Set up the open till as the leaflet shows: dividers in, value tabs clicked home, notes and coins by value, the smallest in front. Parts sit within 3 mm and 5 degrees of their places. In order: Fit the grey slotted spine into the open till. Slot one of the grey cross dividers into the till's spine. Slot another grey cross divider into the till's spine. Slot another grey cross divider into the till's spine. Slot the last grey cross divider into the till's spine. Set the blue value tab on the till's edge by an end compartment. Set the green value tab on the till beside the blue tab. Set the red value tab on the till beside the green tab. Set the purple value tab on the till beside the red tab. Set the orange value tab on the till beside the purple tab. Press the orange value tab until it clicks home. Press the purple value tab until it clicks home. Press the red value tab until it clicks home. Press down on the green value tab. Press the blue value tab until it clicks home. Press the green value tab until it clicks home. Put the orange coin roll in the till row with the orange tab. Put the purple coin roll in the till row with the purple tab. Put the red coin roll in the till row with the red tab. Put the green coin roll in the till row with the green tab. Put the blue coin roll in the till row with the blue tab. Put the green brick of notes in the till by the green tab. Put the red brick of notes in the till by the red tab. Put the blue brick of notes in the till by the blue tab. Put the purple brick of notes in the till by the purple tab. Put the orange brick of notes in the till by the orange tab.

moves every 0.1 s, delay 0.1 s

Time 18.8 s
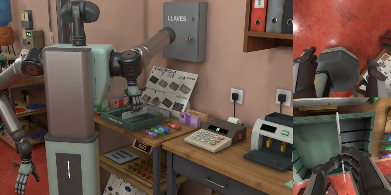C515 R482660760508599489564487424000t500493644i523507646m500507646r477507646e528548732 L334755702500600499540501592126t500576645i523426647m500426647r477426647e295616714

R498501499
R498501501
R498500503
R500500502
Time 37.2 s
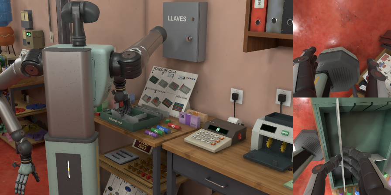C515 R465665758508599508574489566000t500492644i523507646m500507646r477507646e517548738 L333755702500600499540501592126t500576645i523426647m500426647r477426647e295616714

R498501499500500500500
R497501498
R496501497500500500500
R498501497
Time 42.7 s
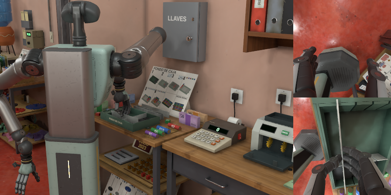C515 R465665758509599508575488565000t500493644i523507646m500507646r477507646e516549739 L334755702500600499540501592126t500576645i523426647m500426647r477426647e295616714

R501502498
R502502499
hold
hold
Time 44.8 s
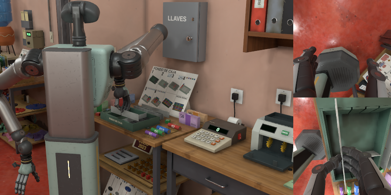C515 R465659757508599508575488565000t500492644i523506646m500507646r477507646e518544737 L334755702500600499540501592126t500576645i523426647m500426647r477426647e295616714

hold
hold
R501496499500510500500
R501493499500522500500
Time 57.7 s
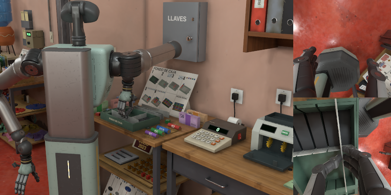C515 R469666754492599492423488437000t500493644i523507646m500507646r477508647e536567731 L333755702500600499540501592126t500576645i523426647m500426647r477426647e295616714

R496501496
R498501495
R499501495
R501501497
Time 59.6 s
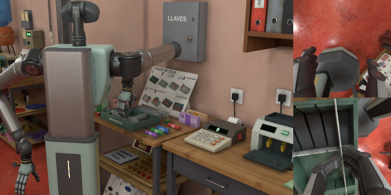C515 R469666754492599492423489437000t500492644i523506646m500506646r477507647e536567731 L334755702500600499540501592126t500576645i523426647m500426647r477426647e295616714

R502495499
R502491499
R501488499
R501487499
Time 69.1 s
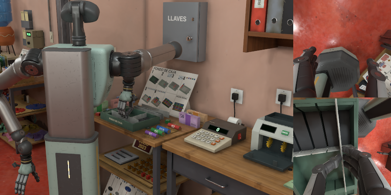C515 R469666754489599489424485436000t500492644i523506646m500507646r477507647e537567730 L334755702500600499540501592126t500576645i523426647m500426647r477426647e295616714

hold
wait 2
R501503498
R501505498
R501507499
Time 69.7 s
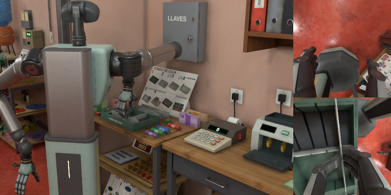C515 R469666754489599489424485436000t500492644i523506645m500507646r477507647e537567730 L334755702500600499540501592126t500576645i523426647m500426647r477426647e295616714

R501499499
Rt500525484i500487495
hold
hold
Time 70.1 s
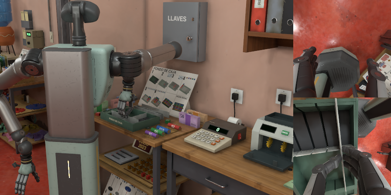C515 R469666754490599489424485436000t500492644i523506646m500507646r477507647e537567730 L334755702500600499540501592126t500576645i523426647m500426647r477426647e295616714

hold
Rt500524485i500485493m500486493
R502500499
R504500500501501500500
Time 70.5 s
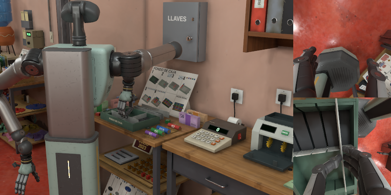C515 R469666754490599489424485436000t500492644i523507646m500507646r477507647e537567730 L334754702500600499540501592126t500576645i523426647m500426647r477426647e295616714

R505501501
R504501501
R502501501
R500501500
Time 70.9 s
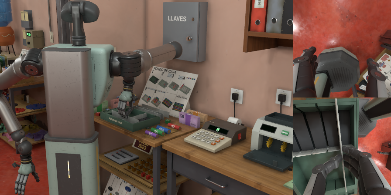C515 R469666754489599490424485437000t500493644i523507646m500507646r477508647e537567730 L333755702500600499540501592126t500576645i523426647m500426647r477426647e295616714

R498501498
R496501496
R496501495
R498501495
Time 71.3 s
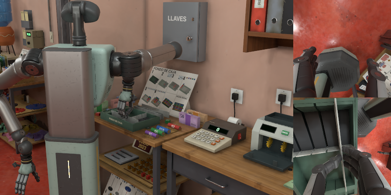C515 R469666754490599490424486437000t500492644i523506646m500507646r477507647e537567730 L334755702500600499540501592126t500576645i523426647m500426647r477426647e295616714

R500501496
R501502498
R502502499
hold
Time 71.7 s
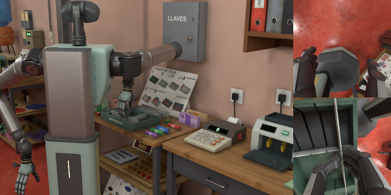C515 R469666754490599490424486437000t500492644i523506646m500506646r477507647e537568730 L334755702500600499540501592126t500576645i523426647m500426647r477426647e295616714

R501502499500500501500
hold
hold
R501503499
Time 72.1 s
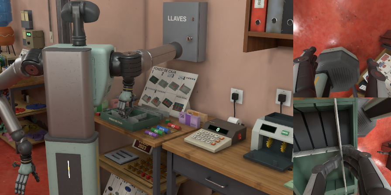C515 R469666754489599490424485437000t500492644i523506646m500507646r477507647e537568730 L334755702500600499540501592126t500576645i523426647m500426647r477426647e295616714

R501505499
R501507499
R501499499
Rt500525485i500487495
hold
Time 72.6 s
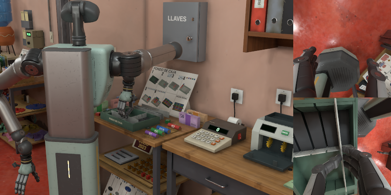C515 R469666754489599490424485437000t500492644i523506645m500507646r477507647e537568730 L334755702500600499540501592126t500576645i523426647m500426647r477426647e295616714

hold
hold
hold
R501495499
R501491499
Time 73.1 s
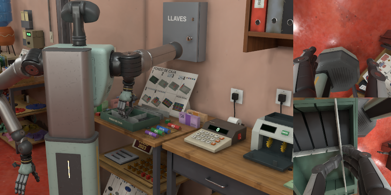C515 R469666754489599490424485437000t500492644i523506646m500507646r477507647e537568730 L334754702500600499540501592126t500576645i523426647m500426647r477426647e295616714

R501488499i500486493
R501488499
R501488499
R500488499
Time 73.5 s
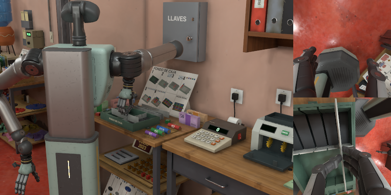C515 R469662754489599490424485437000t500492644i523506646m500507646r477507647e538565729 L334754702500600499540501592126t500576645i523426647m500426647r477426647e295616714

R500488499
R501489499499499499500
R501493499
R500498499500500500500
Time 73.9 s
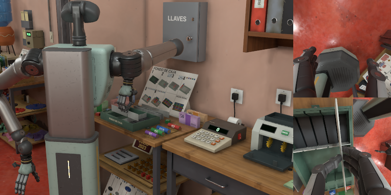C515 R469657754489599490424485436000t500492644i523506646m500507646r477507647e538563729 L334754702500600499540501592126t500576645i523426647m500426647r477426647e295616714

hold
hold
hold
Ri500485492m500487494r500486493
hold
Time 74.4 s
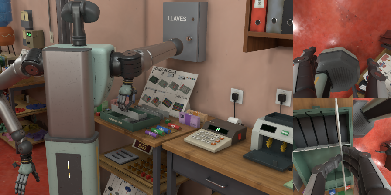C515 R469657754490599489424485436000t500492644i523506646m500507646r477507647e538563729 L334754702500600499540501592126t500576645i523426647m500426647r477426647e295616714

hold
R501503499500500501500
R501506499499500502500
R500506499
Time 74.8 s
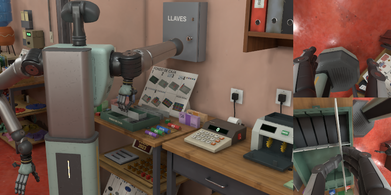C515 R469657754489599489424485436000t500492644i523506646m500507646r477507647e538563729 L334755702500600499540501592126t500576645i523426647m500426647r477426647e295616714

R499504499
R501502500
R503501501
R503500501
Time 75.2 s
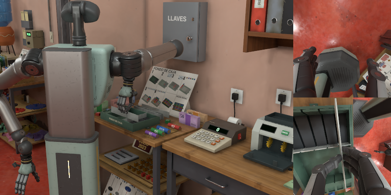C515 R469660754488599488424483437000t500492644i523506646m500507646r477507647e538565729 L334755702500600499540501592126t500576645i523426647m500426647r477426647e295616714

R502500499
R500500497
R498500496
R498500496
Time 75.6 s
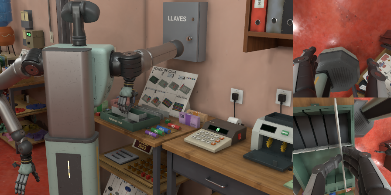C515 R470660755488599488424483437000t500492644i523506646m500507646r477507647e539565728 L334755702500600499540501592126t500576645i523426647m500426647r477426647e295616714

R498500498
R499501500
R501501501
R503501502
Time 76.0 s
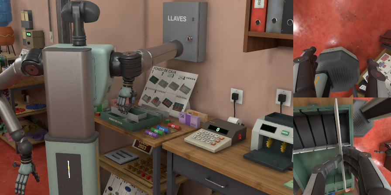C515 R469660754488599489424483437000t500492644i523506646m500507646r477507647e538565729 L334755702500600499540501592126t500576645i523426647m500426647r477426647e295616714

R504500501
R503500499t500524486i500484492
R501500497
R500501497
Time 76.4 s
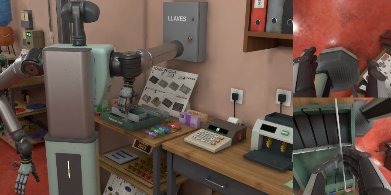C515 R469661755488599488424483437000t500492644i523506646m500507646r477507647e539565729 L334755702500600499540501592126t500576645i523426647m500426647r477426647e295616714

R500501498
hold
hold
hold
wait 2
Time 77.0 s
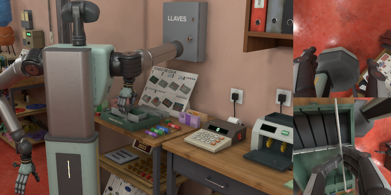C515 R469661754488599488424483437000t500492644i523506646m500507646r477507647e538566729 L334755702500600499540501592126t500576645i523426647m500426647r477426647e295616714

R500501499
R500503499
R501504499
R501505499
R501505499
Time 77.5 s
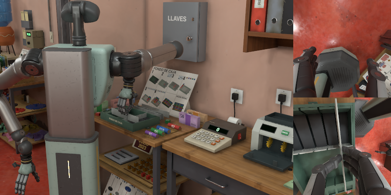C515 R469662754488599488424483437000t500492644i523506646m500507646r477507647e538567729 L334755702500600499540501592126t500576645i523426647m500426647r477426647e295616714

R500505499
R500505499i500483491r500487494
R501505499e500499501
R501505499
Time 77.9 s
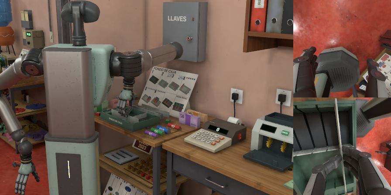C515 R469665754488599488424483437000t500492644i523506646m500507646r477507647e538568729 L334755702500600499540501592126t500576645i523426647m500426647r477426647e295616714

R501505499
R501505499
R501499499
hold
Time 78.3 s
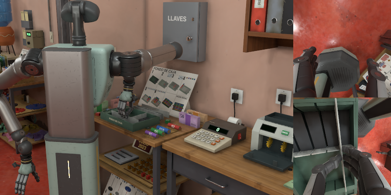C515 R469667754488599488424483437000t500492644i523506645m500507646r477507647e538568730 L334755702500600499540501592126t500576645i523426647m500426647r477426647e295616714

hold
hold
hold
hold
R502500499500499501500
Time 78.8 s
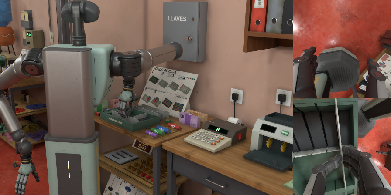C515 R469666754488599488424483437000t500492644i523506645m500507646r477507647e538568730 L334755702500600499540501592126t500576645i523426647m500426647r477426647e295616714

R504500500
R503500501
hold
R501500500
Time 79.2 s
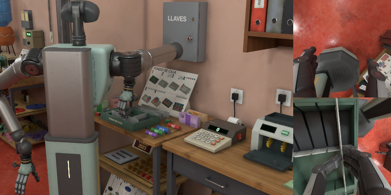C515 R469666755487598488425482436000t500493644i523507646m500507646r477507647e538568729 L333755702500600499540501592126t500576645i523426647m500426647r477426647e295616714

R499501499
R497501498
R497501497
R498501496
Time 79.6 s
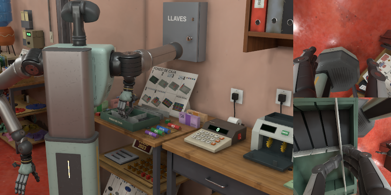C515 R469666754487599488425483436000t500492644i523506645m500507646r477507647e538568730 L334755702500600499540501592126t500576645i523426647m500426647r477426647e295616714

R499501496
R501501497
R501502498
R501502499
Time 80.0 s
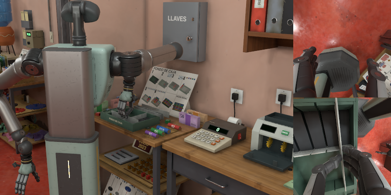C515 R469666754487599488425483436000t500492644i523506645m500507646r477507647e538568730 L334755702500600499540501592126t500576645i523426647m500426647r477426647e295616714

hold
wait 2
R501504499
R501505499500499500500
R501499499500500500500
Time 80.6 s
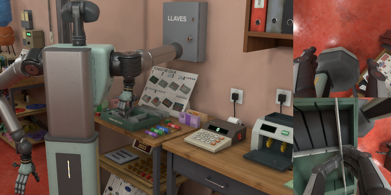C515 R469667754487598488425483436000t500492644i523507645m500507646r477507647e538568730 L334755702500600499540501592126t500576645i523426647m500426647r477426647e295616714

hold
hold
hold
hold
hold
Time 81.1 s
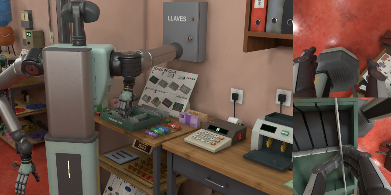C515 R469666754487598488425483437000t500492644i523507645m500507646r477507647e538568730 L334755702500600499540501592126t500576645i523426647m500426647r477426647e295616714

R498500497500499500500
R496500496
R497500496
R498500496
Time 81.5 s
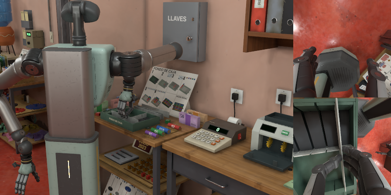C515 R469666754488599488425483436000t500492644i523506645m500507646r477507647e537568730 L334754702500600499540501592126t500576645i523426647m500426647r477426647e295616714

R500501497
R502501498i500482490
R504501499
R505501501
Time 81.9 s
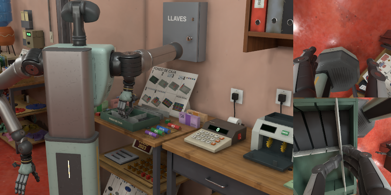C515 R469666754488599488425483436000t500492644i523507645m500507646r477507647e538568730 L334755702500600499540501592126t500576645i523426647m500426647r477426647e295616714

R504501502
R502501502
R501502500
R500502498501500500500
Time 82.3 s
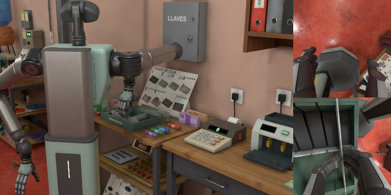C515 R469666755487598487425482436000t500493644i523507646m500507646r477507647e538569730 L333755702500600499540501592126t500576645i523426647m500426647r477426647e295616714

R500502498
R500502498
hold
hold
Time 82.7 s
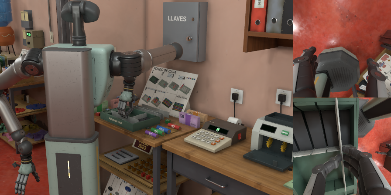C515 R469667754487598488425483436000t500493644i523506645m500507646r477507647e538569730 L334755702500600499540501592126t500576645i523426647m500426647r477426647e295616714

R501503498
R501504498
R501506498
R501499499
R501499499
hold
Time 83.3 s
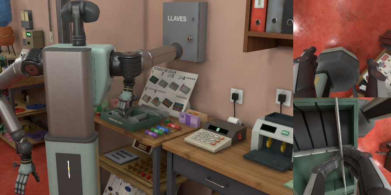C515 R469666755487598488425483436000t500493644i523507645m500507646r477507647e538569730 L334755702500600499540501592126t500576645i523426647m500426647r477426647e295616714

hold
hold
hold
R503500499
R505500500500500500500
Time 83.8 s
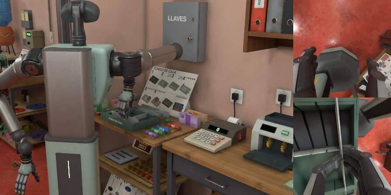C515 R469667754487598488425483436000t500493644i523507645m500507646r477507647e538569730 L334754702500600499540501592126t500576645i523426647m500426647r477426647e295616714

hold
R503501500
R501501499t500523487m500486493
R498501498
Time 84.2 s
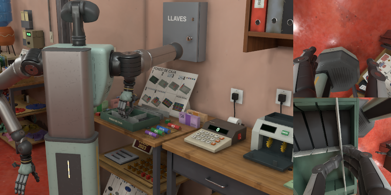C515 R469667755487598488425482436000t500493644i523507645m500507646r477507647e538569729 L333755702500600499540501592126t500576645i523426647m500426647r477426647e295616714

R496501497
R496501495
R497501494
R499501494
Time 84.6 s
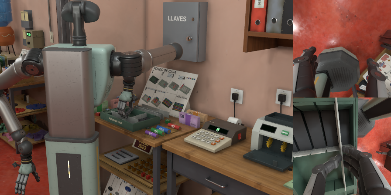C515 R469667754488599488425483436000t500492644i523506645m500507646r477507647e538569730 L334754702500600499540501592126t500576645i523426647m500426647r477426647e295616714

R500501496
R501502498
R501502499
hold
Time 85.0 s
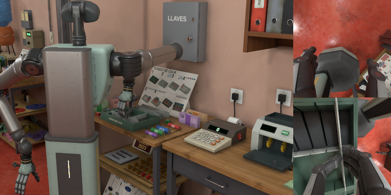C515 R469667754488599488425483436000t500492644i523506645m500507646r477507647e538569730 L334755702500600499540501592126t500576645i523426647m500426647r477426647e295616714

R501502498500500500500
hold
hold
R501504498
R501505498
R501499499
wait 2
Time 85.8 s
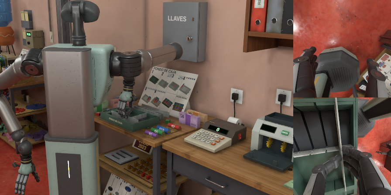C515 R469667754488599488425483437000t500492644i523506645m500507646r477507647e538569730 L334755702500600499540501592126t500576645i523426647m500426647r477426647e295616714

hold
hold
hold
R501495498
R501490498
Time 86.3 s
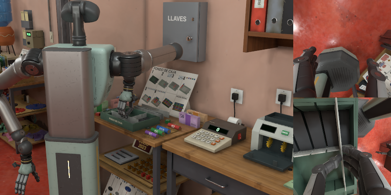C515 R469667754488599488425483436000t500492644i523506645m500507646r477507647e538569730 L334754702500600499540501592126t500576645i523426647m500426647r477426647e295616714

R501488498
R501488498
R501488499
R501488499
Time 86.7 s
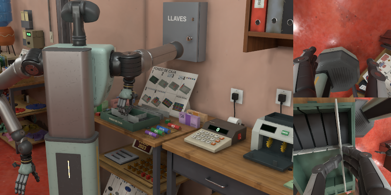C515 R469662754488599489425483436000t500492644i523506645m500507646r477507647e539567729 L334755702500600499540501592126t500576645i523426647m500426647r477426647e295616714

R501488498
R501489499
R500493500
R500497500
